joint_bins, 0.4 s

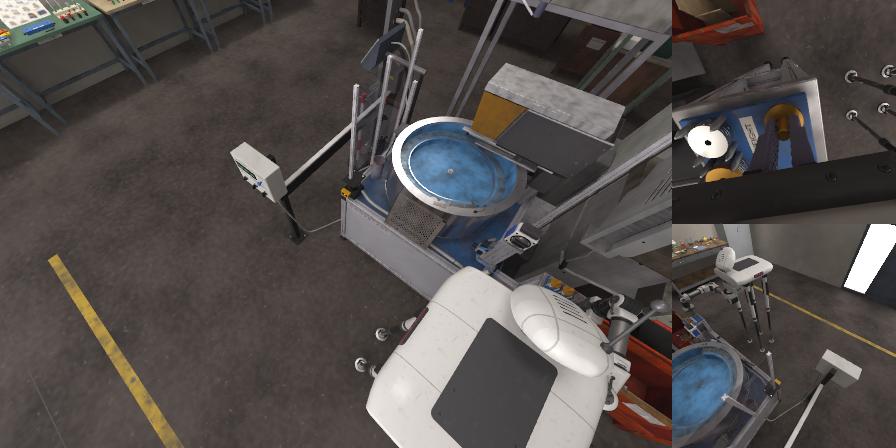R joints 91 93 -87 98 -87 93 -85, 630 -348 54, -1 -1 -100, -100 -4 1, 14. Torso joints 660. Base. Camera -214 325 1235, 34 33 -88, 68 -73 -1

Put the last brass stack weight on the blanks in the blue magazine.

128 131 131 127 131 131 128 0 128 128 128 128
